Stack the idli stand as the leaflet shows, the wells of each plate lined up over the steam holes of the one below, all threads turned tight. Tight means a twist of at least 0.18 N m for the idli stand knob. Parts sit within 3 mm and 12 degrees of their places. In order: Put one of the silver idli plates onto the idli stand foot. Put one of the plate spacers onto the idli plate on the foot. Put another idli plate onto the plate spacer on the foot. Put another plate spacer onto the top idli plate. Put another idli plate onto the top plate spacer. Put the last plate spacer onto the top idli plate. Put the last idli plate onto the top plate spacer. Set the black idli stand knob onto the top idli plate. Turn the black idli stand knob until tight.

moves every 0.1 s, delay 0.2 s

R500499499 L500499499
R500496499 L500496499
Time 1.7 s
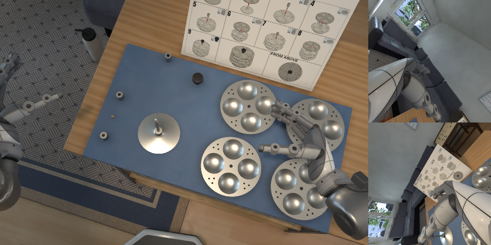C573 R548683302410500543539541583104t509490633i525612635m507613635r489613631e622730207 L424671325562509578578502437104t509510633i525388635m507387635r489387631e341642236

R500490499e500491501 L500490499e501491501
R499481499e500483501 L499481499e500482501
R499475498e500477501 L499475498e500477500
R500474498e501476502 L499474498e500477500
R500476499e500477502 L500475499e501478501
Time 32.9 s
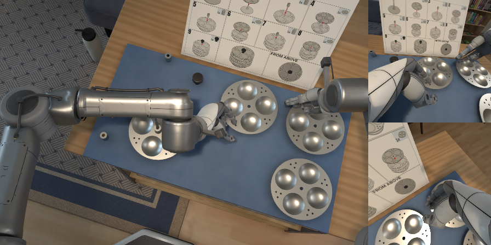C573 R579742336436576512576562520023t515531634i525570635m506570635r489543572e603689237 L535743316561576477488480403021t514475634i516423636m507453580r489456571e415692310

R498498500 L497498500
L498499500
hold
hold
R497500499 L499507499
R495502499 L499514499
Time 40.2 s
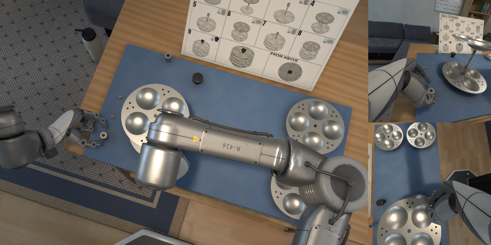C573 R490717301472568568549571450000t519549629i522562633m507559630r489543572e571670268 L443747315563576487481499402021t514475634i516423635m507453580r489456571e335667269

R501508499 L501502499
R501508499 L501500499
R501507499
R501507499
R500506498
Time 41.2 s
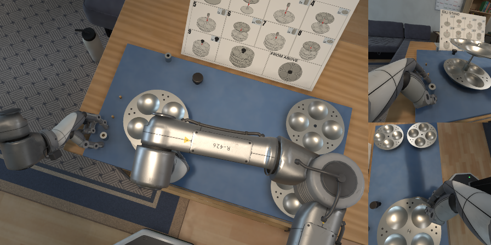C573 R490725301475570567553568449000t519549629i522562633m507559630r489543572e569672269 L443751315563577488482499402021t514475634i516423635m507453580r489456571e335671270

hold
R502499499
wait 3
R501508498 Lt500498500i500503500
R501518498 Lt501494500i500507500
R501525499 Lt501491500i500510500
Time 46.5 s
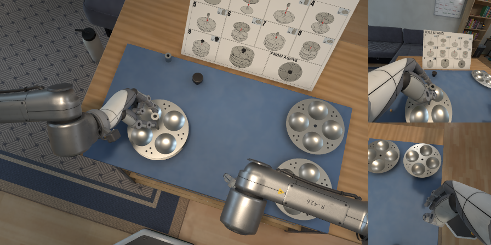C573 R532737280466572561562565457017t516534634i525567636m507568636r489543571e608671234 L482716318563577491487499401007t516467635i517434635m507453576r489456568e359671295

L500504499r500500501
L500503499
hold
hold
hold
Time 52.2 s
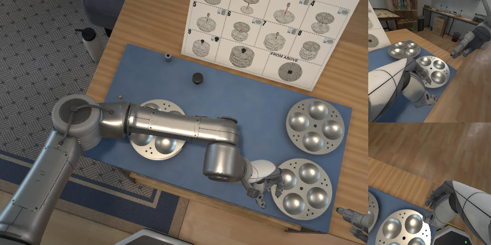C573 R606742259454576546574561473023t515531634i525570636m507570636r489543571e621647167 L558743269526576441423479440021t514475634i517423636m507453580r489456571e441694306

hold
R498500500 L499503500
R497501501 L499511499
R496502502 L499515499
R495502502 L498513499
R493503504 L498511499
R489504506 L499510499
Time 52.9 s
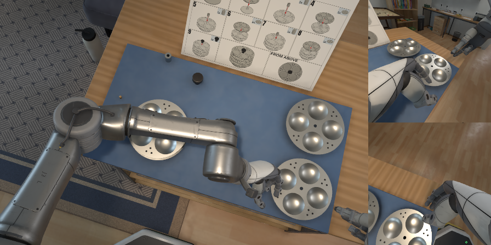C573 R605743260454576546574561473023t515531634i525570636m507570636r489543571e621648168 L558748269526576441423479440021t514475634i517423636m507453580r489456571e441697306

R487504508 L499508499
R487504508 L499504499i499499500
R487504508 Li499498500
R487503507
R490502506 Li498496500
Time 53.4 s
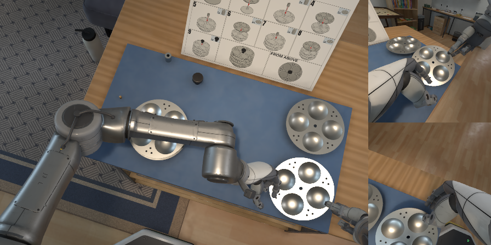C573 R600745263454576546574561473023t515531634i525570636m507570636r489543571e622651172 L558752269526576441423480440020t514475634i517426635m507453580r489456571e441699305

hold
R498499500
Li499495501
hold
Rt503519497i499487497m499487496 Li499495501
Rt507534487i498484494m499484492
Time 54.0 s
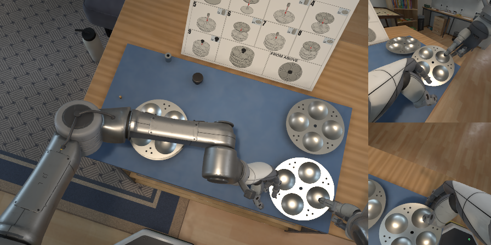C573 R597746266454576546574561473023t515531634i525570636m507570636r489543571e623653176 L558752269527576441423480440020t514475634i516425635m507452580r489456571e441699305

Rt508537481i498484494m499485492 Li498494501
Rt508535477i497485493m499486491
R500499499t508534476i497485493m499486491
Rt508534476
Rm504486491 Li498494501
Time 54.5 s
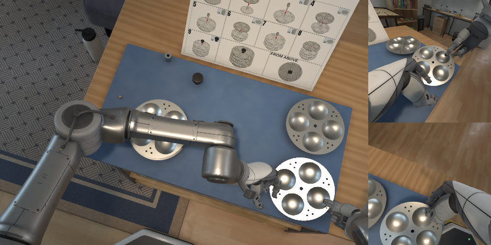C573 R596746266454576546574561473000t518548630i524560633m502559631r489543571e623653176 L558751269527576441423480440021t514475634i516424635m507452580r489456571e441699305

Ri498484492
hold
hold
hold
L495489499
R499498499500500501500 L490474500i498494501
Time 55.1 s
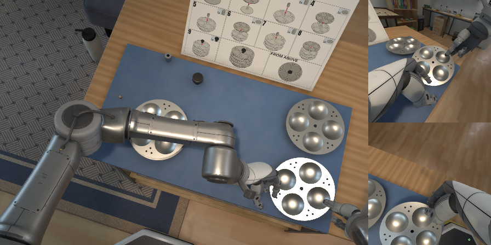C573 R597746266454576546574561473000t518548630i523560633m510561631r489543571e623653176 L558751269527576441423480440021t514475634i516424635m507453580r489456571e441699305

R497490500501501505500 L484460503501497500500i500499500
R492480501501502509500 L478452506501493499500i501504499
R476474504502506508500 L478448507501492499500i501505499
R460473509502512505500 L482447508502492499500
R451476512502515503500 L486446508502492499500
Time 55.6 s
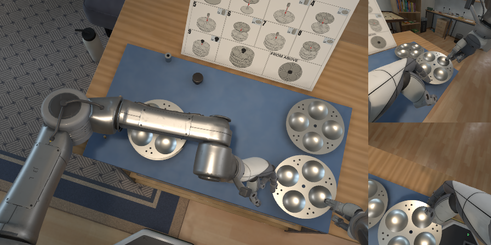C573 R596743266450573547570566472000t519549630i522561633m509561631r489543571e623651174 L553737271530576443426481435023t514475634i515420636m507452580r489456571e435690309

R447479513502516502500 L489446511501492500500
R446480513502516502500 L485453519501492500500
R446480513502515502500e498508549 L479463529502492499500
R445480514502515503500e492508558 L473478538502492499500
R444480514501516503500e488508564 L470490543501492499500
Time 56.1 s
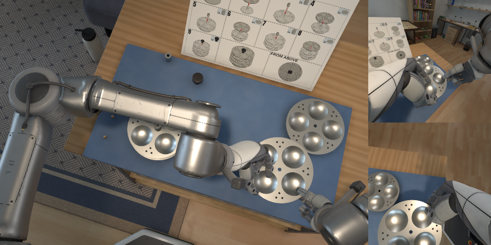C573 R572730272461568562557571458000t519549629i522561633m509561631r489543571e623653187 L545710278540578451437484424021t514475634i516423635m507453580r489456571e427672313

R445480514502516502500e482507568 L469497545501491499500
R446480513502516502500e475505569 L469499545502491499500
R445482513502516502500e466504572 L469500544502492499500
R444484514502516502500e459504571 L469499544502492499500
R444487514502516502500e451501567 L469499545502491499500
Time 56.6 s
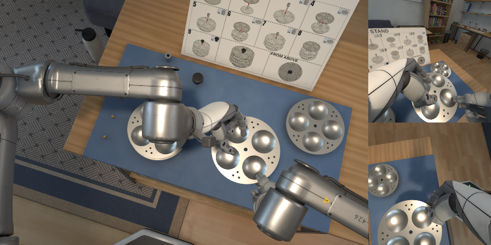C573 R543720280478565573540574446000t519549629i522561633m509561631r489543571e615656222 L531704301548578460450487414021t514475634i516423635m507453580r489456571e407668314

R443491514502516502500 L469499545502491499500
R443495514502515502500 L469499544502491499500
R443498514502515503500 L470500544502491499500
R444499514503516503500 L471499544502491499500
R444499514503516502500 L471499544502491499500
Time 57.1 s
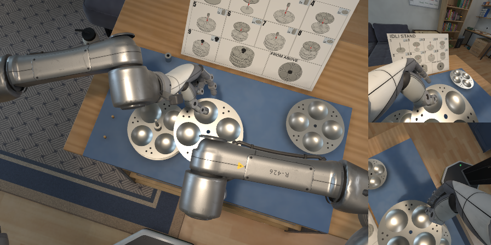C573 R514714289499563578520576439000t519549629i522561633m509561631r489543571e588657257 L514704326555578471464491407021t514475634i516423635m507453580r489456571e390668311

R445500514503515502500 L470499544502491499500
R448500513503514502500 L470500544502491499500
R457500511502512503500 L471502543502491499500
R468499508502509502500 L473506542502491499500
R483499504 L477519536502491500500
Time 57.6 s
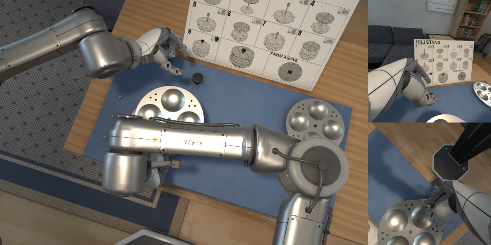C573 R485714297521560577500579438000t519549629i522561633m509561631r489543571e554659274 L498704352560578482479494402021t514475634i516423635m507453580r489456571e380669307

R495499501501501501500 L482533528503491500500
R502499499 L489545517503491499500
L494550509502491499500
L497547503502493499500
L499541501502495500500
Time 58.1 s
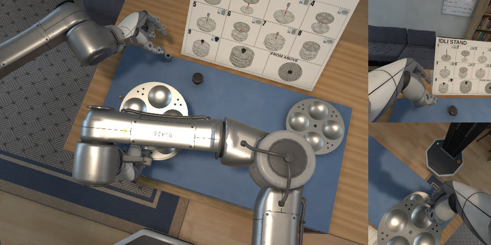C573 R476715299527560575493579439000t519549629i522561633m509561631r489543571e544660277 L487718370563577495495498400021t514475634i516423635m507453580r489456571e377675305

L500534499501497500500
L501526498
L501514498
hold
R500498498501500500500
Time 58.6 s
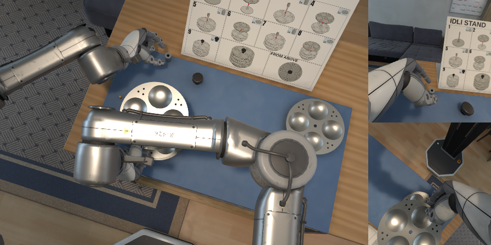C573 R476715299526560576493579439000t519549629i522561633m509561631r489543571e544660277 L485739372564577501502499400021t514475634i516423635m507453580r489456571e378686304

hold
R501499499
hold
L502499498
hold
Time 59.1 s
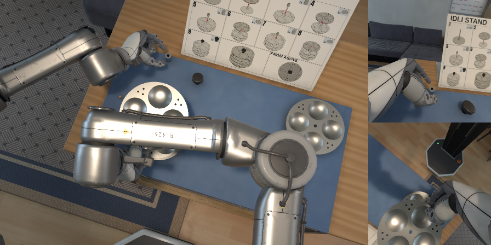C573 R476714299526560576493580440000t519549629i522561633m509561631r489543571e544660277 L485740372564577501502499400021t514475634i516423635m507453580r489456571e379687304

L502498498
L501498498
L501499498
hold
R500500499498500500500 L502502502
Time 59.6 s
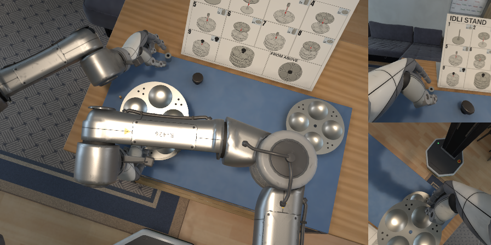C573 R476715299526560576493580440000t519549629i522561633m509561631r489543571e544660277 L486740372564577501502499400021t514475634i516423635m507453580r489456571e379687304

R501503499494501501500 L506507509
R501506499492501501500 L508513512
R502508500493500501500 L506517509
R501509500495500500500 L503518504
R500510499 L501517500
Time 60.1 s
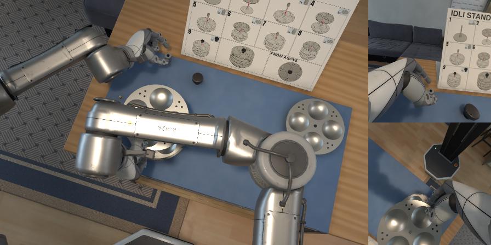C573 R476717299526567570491574433000t519549629i522561633m509561631r489543571e545662277 L488744376564577501502499400021t514475634i516423635m507453580r489456571e383688305

R500510498 L500513498
R501509498 L500506498
R501508498
R501507498 L501499499
R501505499
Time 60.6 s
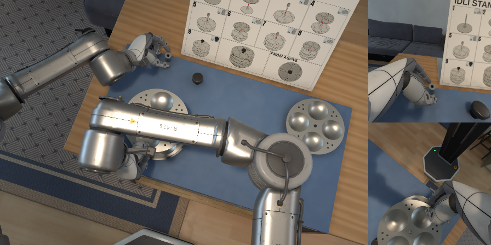C573 R476723299526569568492571430000t519549629i522561633m509561631r489543571e545666277 L488751377564577501502499400021t514475634i516423635m507453580r489456571e385693305

hold
hold
R500499498
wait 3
R502499498
hold
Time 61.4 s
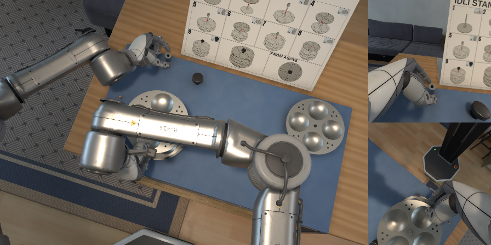C573 R476725299526569568492571430000t519549629i522561633m509561631r489543571e545668277 L488751377564577501502499400021t514475634i516423635m507453580r489456571e385693305

hold
hold
R501507499 L501499498t500497500i500503500
R501516498 Lt501494500i500507500
R501517498500500500500 Lt501495500i500505500
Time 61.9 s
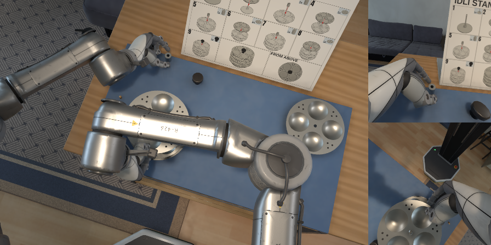C573 R477725299526569568492571430000t519549629i522561633m509561631r489543571e545668277 L488751377564577501502499400021t514475634i516423635m507453580r489456571e385693305

R501514499 Lt501495500i501506500
R500511499 Lt501496500i501505500
R500508498 Lt500496500
R501504498 Lt501492498i501509498m500500499r500500499
Lt501484495i502516495m500500496r500500497
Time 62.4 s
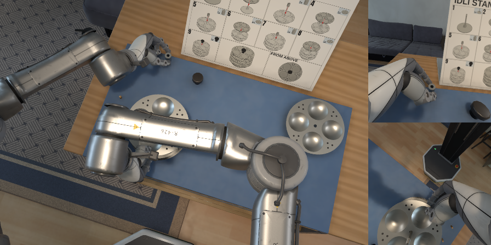C573 R477733299526569567491571430000t519549629i522561633m509561631r489543571e545672276 L489751377564577501502499400010t515468634i517431636m507453580r489456571e385693305

Lt501486495
Lt501488497i502512496m500500497r500500497
Rt506526484i499487494m497488493 Lt500491498i501510497m500500497r500500497
Rt502509496i500496499m499496498 Lt500491498i501509497m500500497r500500497
Rt500499500i501500500m500501500 Lt500492498i501507498m500500497r500499497
